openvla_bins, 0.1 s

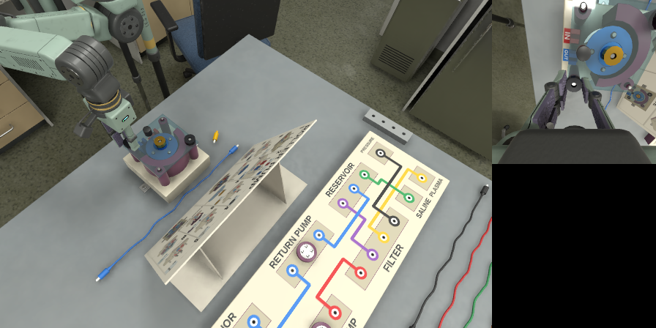R -285 -57 753, -3 48 88, 82 51 -25, 25. Base. Camera 783, 3 -47 -88

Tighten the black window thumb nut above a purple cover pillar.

128 128 128 126 149 164 0 128 128 128
